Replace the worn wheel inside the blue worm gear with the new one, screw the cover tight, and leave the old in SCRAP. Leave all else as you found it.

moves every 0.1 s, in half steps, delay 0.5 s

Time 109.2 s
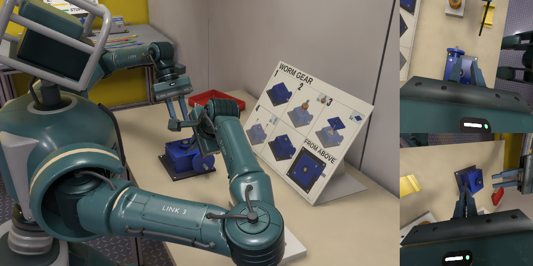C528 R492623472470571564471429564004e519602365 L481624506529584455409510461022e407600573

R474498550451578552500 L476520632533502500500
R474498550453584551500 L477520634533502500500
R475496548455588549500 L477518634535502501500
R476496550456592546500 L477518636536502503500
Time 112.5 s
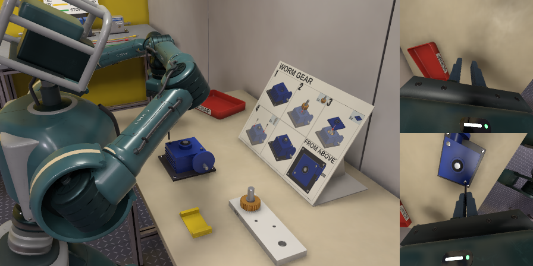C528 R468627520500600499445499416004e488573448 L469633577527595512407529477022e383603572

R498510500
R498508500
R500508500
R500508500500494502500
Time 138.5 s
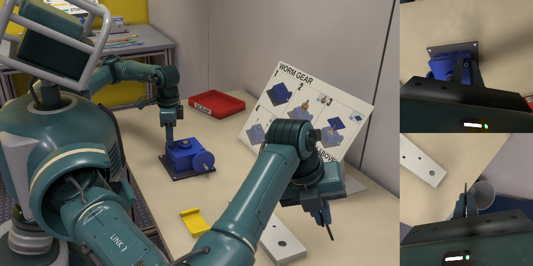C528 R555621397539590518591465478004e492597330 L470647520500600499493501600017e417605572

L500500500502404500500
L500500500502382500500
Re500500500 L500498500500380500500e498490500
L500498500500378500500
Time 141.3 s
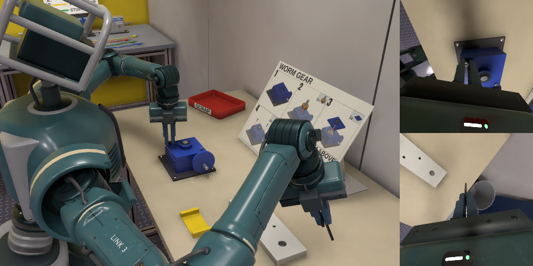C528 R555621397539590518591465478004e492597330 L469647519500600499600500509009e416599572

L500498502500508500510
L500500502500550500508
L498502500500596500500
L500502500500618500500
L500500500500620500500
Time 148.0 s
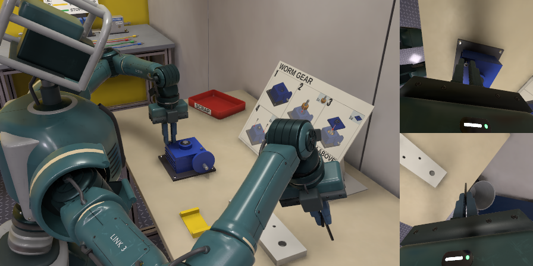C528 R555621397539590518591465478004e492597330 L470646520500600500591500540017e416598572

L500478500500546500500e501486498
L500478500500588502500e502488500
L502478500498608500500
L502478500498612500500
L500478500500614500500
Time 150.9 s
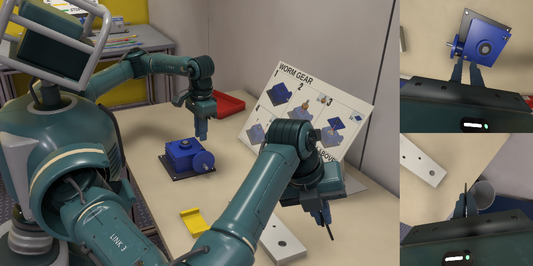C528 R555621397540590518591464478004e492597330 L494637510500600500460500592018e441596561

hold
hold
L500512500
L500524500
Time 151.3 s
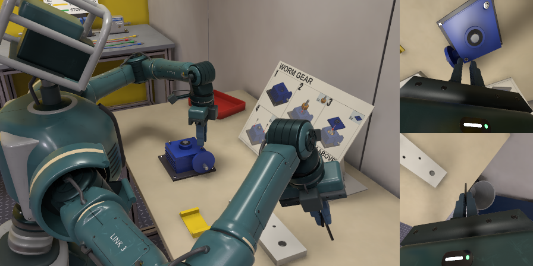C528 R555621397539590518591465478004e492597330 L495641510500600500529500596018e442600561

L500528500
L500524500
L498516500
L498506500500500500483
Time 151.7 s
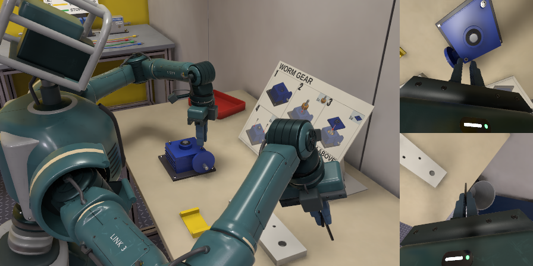C528 R555621397539590518591465478004e492597330 L495641510500600500531500595018e442600561

hold
hold
hold
L502500500500492500500
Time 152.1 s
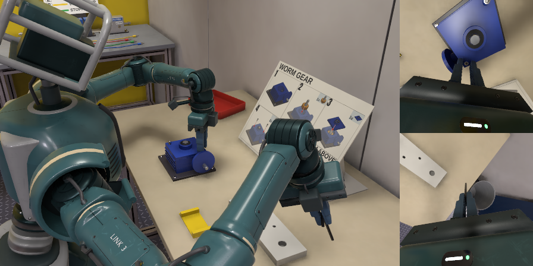C528 R555621397539590518591465478004e492597330 L495647510500600500531500595018e441603561

L502500500500450500500
L502500500500404498500e498490500
L502500500501382498500
L502500500502378500500
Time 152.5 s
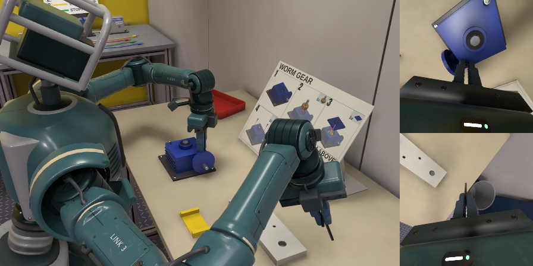C528 R555621397539590518591465478004e492597330 L495647510500600500531500595009e441603561

L500500502502378500500
L500500502501380498500
L502500501501378498500
L502500501502376500500
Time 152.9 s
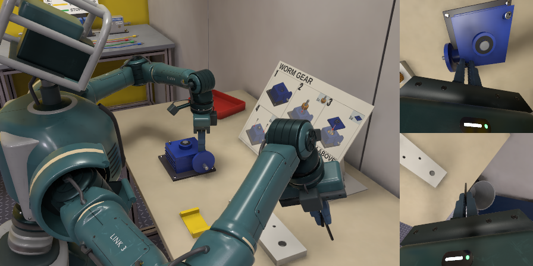C528 R555621397539590518591465478004e492597330 L495647510500600500485500599009e441602561

L500500502502378500500e500492500
L500500502502378500500
L500500502501378498500
R500500500 L500498502501380498500
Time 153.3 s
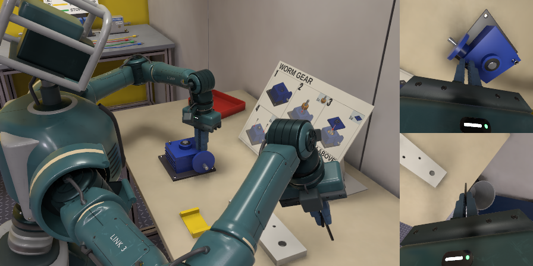C528 R555621397539590518591465478004e492597330 L495647510500600500414500550009e441602562

L500498502502380500500e498488500
L500498502502378500500
L500498502502376500500
L500498502502378500500
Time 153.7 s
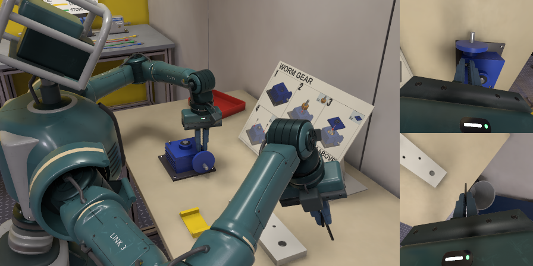C528 R555621397539590518591465478004e492596330 L495647510500600500407500463009e441601561

L500498500502378500500
L500498500502378500500
L500498500502378500500e498488500
L500498500502380500500
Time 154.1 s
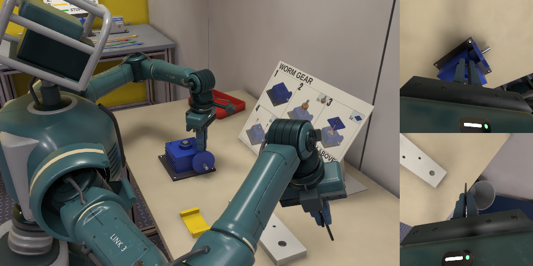C528 R555621397539590518591465478004e492597330 L495647510500600500470500405009e441599562

L500498500502378500500
L500498500502378500500
L500498500502378500500
L500498500502386500500e501490498
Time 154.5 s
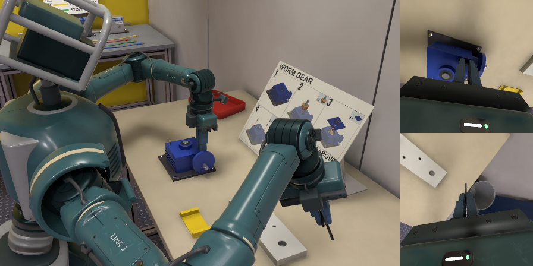C528 R556621397539590518591465478004e492597330 L495647510500600499547500412009e440599562

L500498500502428500500
hold
L500498500500496500500
hold
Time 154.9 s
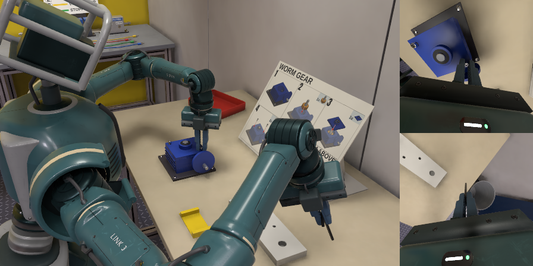C528 R555621397539590518591465478004e492597330 L495647510500600500600500492009e440597562

L500498500500508500510
L500500500500550500508
L500500500498596500500
L500502500498616500500
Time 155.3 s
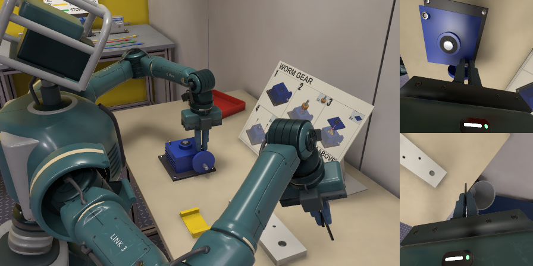C528 R555621397539590518591465478004e492597330 L495647510500600500594500535009e440596561

L500500502500620500500
L500500500500622500500e500500500
L500500498498622500500
L500500500498622500500
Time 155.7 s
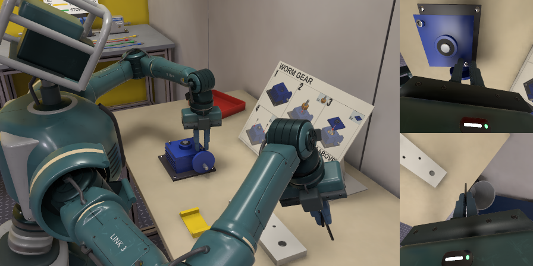C528 R555621397539590518591465478004e492597330 L495647510500600500599500511017e440596561

L500502502500620502500
L500500500500622500500
L500500498500622500500
L500500500500622500500
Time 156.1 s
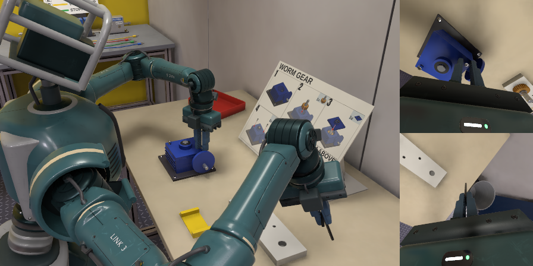C528 R555621397539590518591465478004e492597330 L495647510500600500571500429017e440598562

L500500500498622500500e500502500
L500500500498622500500
L500500500500620500500
L500500500500622500500
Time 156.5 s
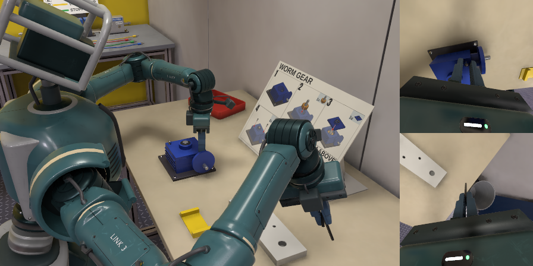C528 R555621397539590518591465478004e492597330 L495647510500600500500500400017e441599562

L500500500499624502500
L500500500499622502500
L500500500498622500500
L500500500500622500500e500500500
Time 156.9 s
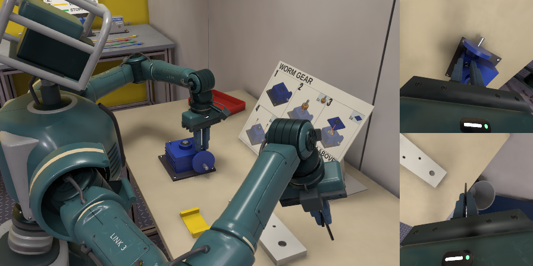C528 R555621397539590518591465478004e492596330 L495647510500600500416500446017e441600562

L500500500500622500500
L500500500500622500500
L500500500500622500500
L500500500499622502500
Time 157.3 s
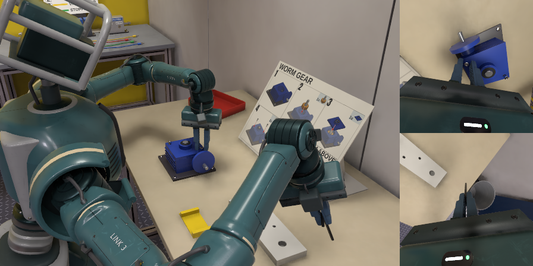C528 R555621397539590518591465478004e492597330 L495647510500600500405500532017e441602561

L500500500499614502483
L500500500500572500500
hold
L500500500500504500500
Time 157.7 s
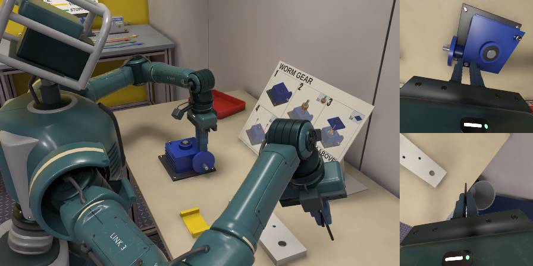C528 R555621397539590518591465478004e492596330 L495647510500600500456500590017e441602562

L500500500500492500500
L500500500500450500500e498492500
L500500500500406500500
L500500500502382500500
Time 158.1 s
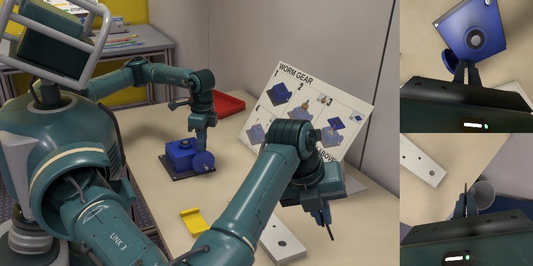C528 R555621397539590518591465478004e492596330 L495647510500600500531500595010e441603561

L500500500502376500500
L500500500502378500500
L500500500500380500500
L500500500500380500500e498488500
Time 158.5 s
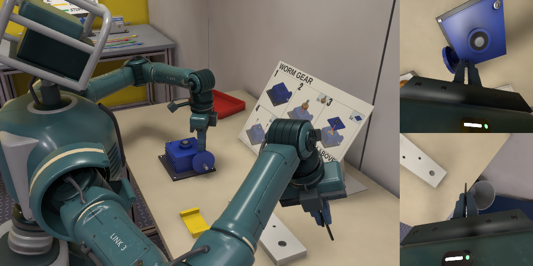C528 R555621397539590518591465478004e492597330 L495647510500600500517500599009e441603561

L500500500502378500500
L500500500502376500500
L500500500501380498500
L502500500501378498500
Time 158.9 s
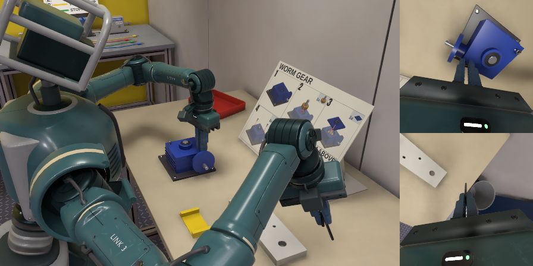C528 R555621397539590518591465478004e492597330 L495647510500600500434500575009e441602561

L502500500501376498500
L502500500502378500500
L502500500502378500500
L502500500501378498500e498490500
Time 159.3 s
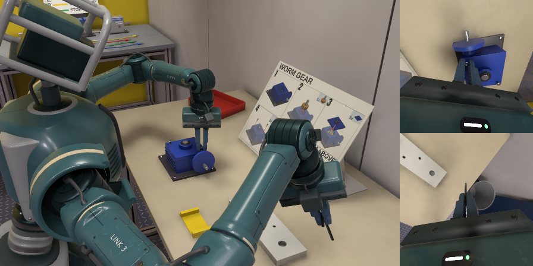C528 R555621397539590518591465478004e492597330 L495647510499600500400499497009e441600561

L502500500501380498500
L502500501501378498500
L502500501502376500500
L502500501502378500500
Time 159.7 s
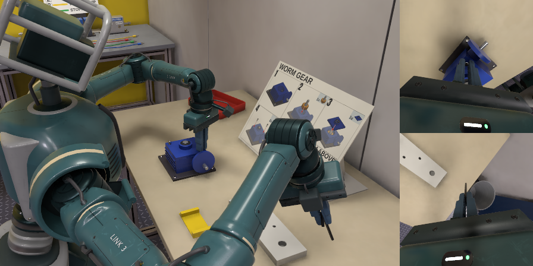C528 R555621397540590518591464478004e492597330 L494647510500600500440500420009e441600561

L502500501501378498500e498490500
L502500501501378498500
L502500501502378500500
L500500502502378500500
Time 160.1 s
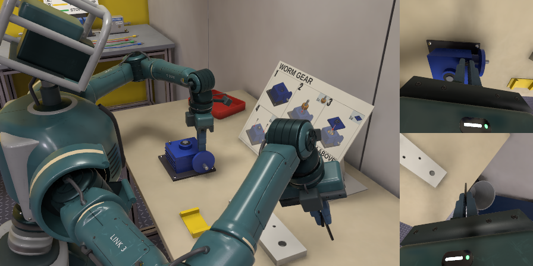C528 R555621397539590518591465478004e492597330 L494647510500600500536500407009e440599562

L500500502502386500500e496486501
L500500502502426500500
L500500502500474500500
hold
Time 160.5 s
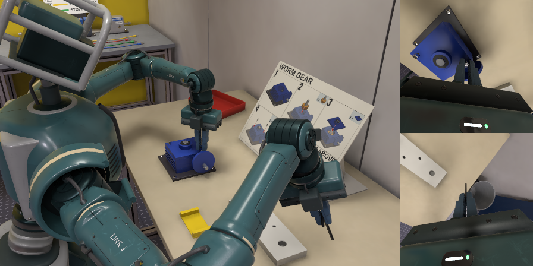C528 R555621397540590518591464478004e492597330 L495647510500600500595500470009e440597562

hold
L500500502500550500510
L500502502500600500508
L500502500500620500500
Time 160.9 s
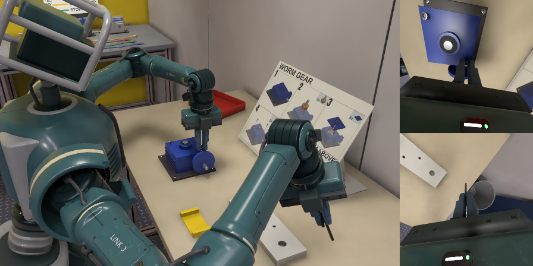C528 R555621397539590518591465478004e492597330 L495647510500600500594500534009e440595561

L500502500500620500500
L500500500500622500500
L500500500498622500500
L500500500499622502500
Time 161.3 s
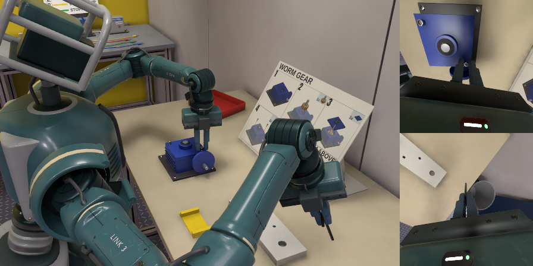C528 R555621397539590518591465478004e492597330 L495647510500600500599500511018e440596561

L500500500500622500500
L500500498500622500500e500498500
L498500500500622500500
L500500500498620500500
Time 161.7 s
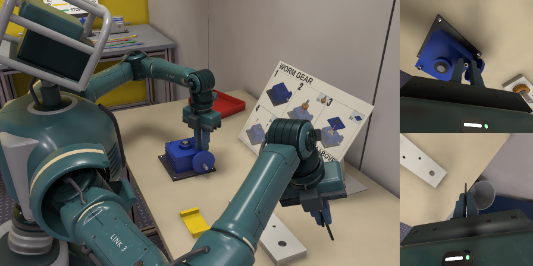C528 R555621397539590518591465478004e492597330 L495647510500600500571500430017e440598562

L500500500499620502500
L500500500500622502500
L500500500500622500500
L500500500498624500500
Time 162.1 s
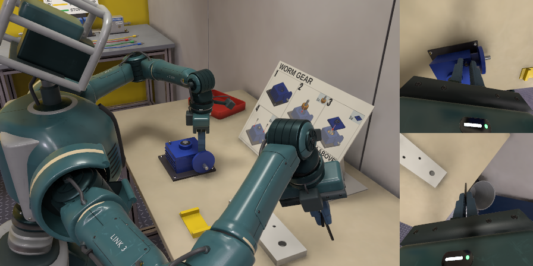C528 R555621397539590518591465478004e492597330 L495647510500600500500500400017e441599562

L500500500498620500500
L500500500498622500500e500500500
L500500500498622500500
L500500500500622500500
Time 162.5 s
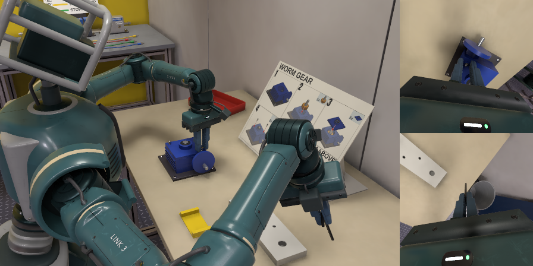C528 R555621397539590518591465478004e492597330 L495647510500600500416500446017e441600561

L500502500500622500500
L500500500500620502500
L500500500500622502500
L500500500498622500500
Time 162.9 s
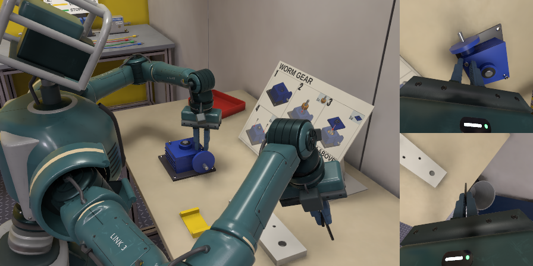C528 R556621397539590518591465478004e492597330 L495647510500600500405500532017e441601562

L500500500498614500483
L500500500500572500500
L500500500500526500500
hold
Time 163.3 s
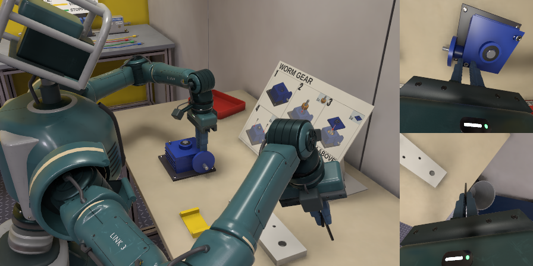C528 R555621397539590517591465478004e492596330 L495647510500600500466500594017e441602562

L500500500500492500500
L500500500502450500500e501490498
L500500500502404500500
L500500500500382500500
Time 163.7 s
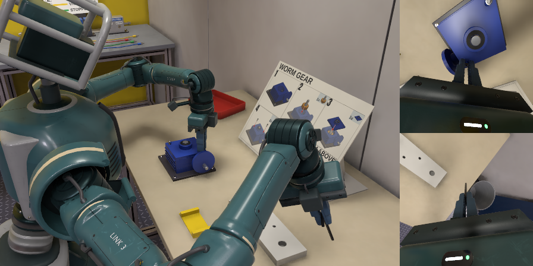C528 R555621397539590518591465478004e492596330 L495647510500600500529500596010e441603561

L500500500500378500500
L500500500502380500500
L500500500502378500500
L500500500502378500500e500490500
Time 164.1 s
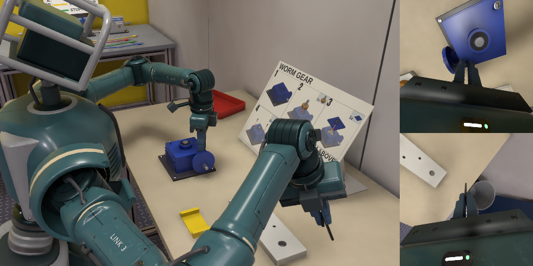C528 R555621397539590518591465478004e492597330 L495647510500600500507500600009e441603561

L500500500500378498500
L500500500501378498500
L500500500502378500500
L500500500502380500500
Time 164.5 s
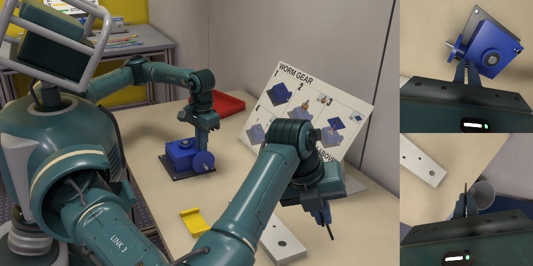C528 R555621397540590518591465478004e492597330 L495647510500600500435500576009e441602561

L500500500500378500500e498490500
L500500500501378498500
L500500500502378500500
L500500500502376500500
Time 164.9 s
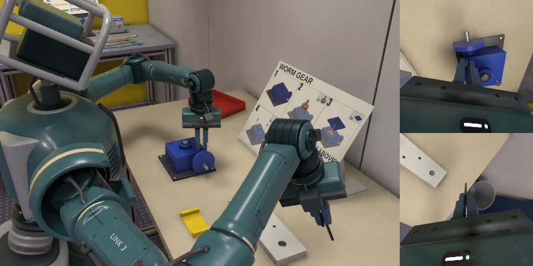C528 R555621397539590517591465478004e492597330 L495647510500600500401500485009e441601562

L500500500502380500500
L502500501502378500500
L500500502502378500500e498490500
L500500502501380498500
